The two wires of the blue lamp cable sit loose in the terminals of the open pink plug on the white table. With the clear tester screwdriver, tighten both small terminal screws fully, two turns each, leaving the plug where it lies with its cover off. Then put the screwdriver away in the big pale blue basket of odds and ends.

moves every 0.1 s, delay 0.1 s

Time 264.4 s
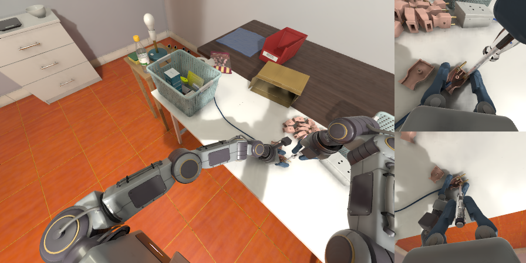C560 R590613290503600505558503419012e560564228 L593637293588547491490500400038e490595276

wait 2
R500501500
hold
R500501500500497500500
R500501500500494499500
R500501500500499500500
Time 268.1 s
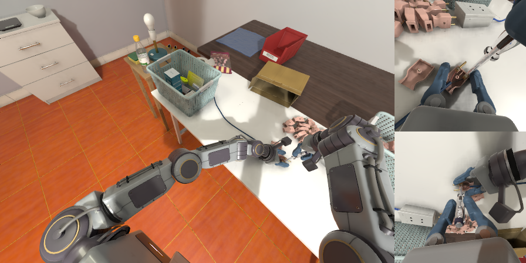C560 R591613289503600505420500560012e555560229 L593637293588547491490500400038e490595276

R499501500502566503500e495519511
R499501501502566504500
R499501501502567504500
R498501501503567504500
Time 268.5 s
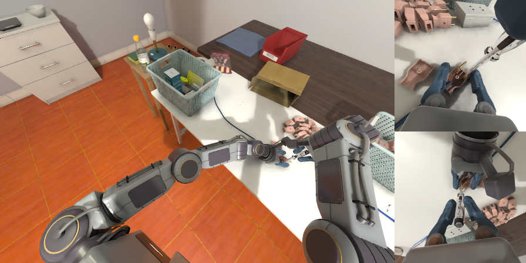C560 R590613289503600505487495599012e554566232 L593637293588547491490500400038e490595276

R499501501503567503500
R499501502502567503500
R500501502502567504500
R500501502502567504500
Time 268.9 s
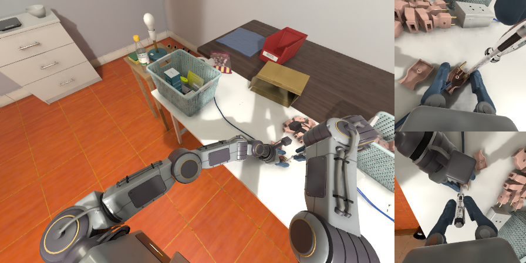C560 R590613289503600505563494578012e553571235 L593637293588547492490500400038e490595276

R500501502503567503500
R500501502502565503500
R501501501502557502500
R501501501501545502500
